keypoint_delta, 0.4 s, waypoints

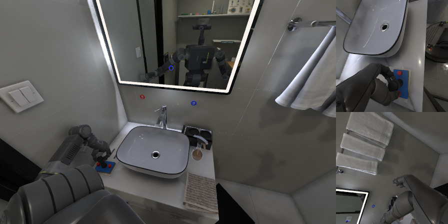R 520 314 20, -50 -9 86, 78 39 50, 96, tips 15 -12 123, 21 106 124, 4 106 125, -13 107 122, -28 104 102. L -417 632 379, -33 91 -25, -80 -40 -44, 27, tips 16 -24 124, 24 -66 124, 6 -67 124, -10 -42 56, -22 -41 51. Base. Head 35 36. Camera 1440, -1 60 80, 100 1 0

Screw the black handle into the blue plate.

R500499500500502501500502500 L508509477489504560472493521t504461484i497516495m500515494r500501500l501501500 B500500500 E499500
